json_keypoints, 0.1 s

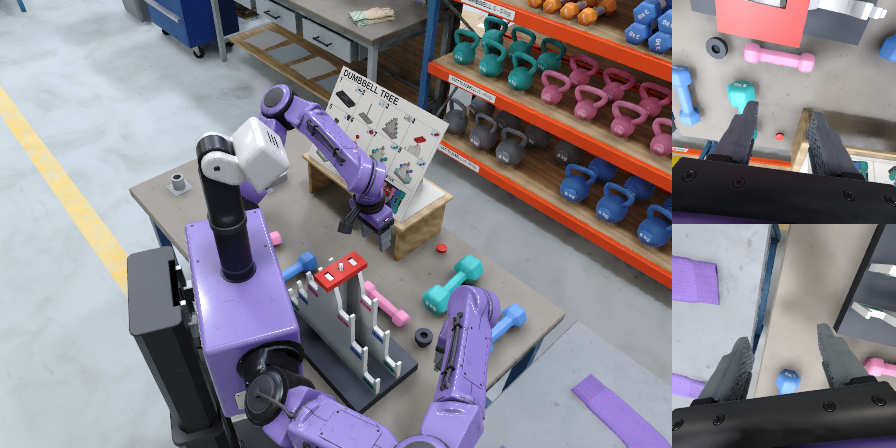R 440 -219 202, 0 -2 -100, -72 69 -1, 66. L 380 114 293, 17 7 -98, -37 93 0, 52. Base. Camera 37 -690 1181, 21 69 -70, 95 -30 -1
{"right": {"points": [440.1, -217.0, 322.0, 470.8, -248.5, 202.4, 408.5, -189.2, 201.7]}, "left": {"points": [359.7, 105.8, 410.8, 367.1, 147.0, 292.8, 393.6, 80.5, 292.9]}, "base": [0.0, 0.0, 0.000]}

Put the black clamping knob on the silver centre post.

{"right": {"points": [450.4, -161.8, 286.9, 479.5, -193.4, 166.9, 421.4, -129.9, 166.9]}, "left": {"points": [412.7, 140.4, 383.2, 411.2, 177.8, 263.7, 437.7, 111.3, 264.0]}}
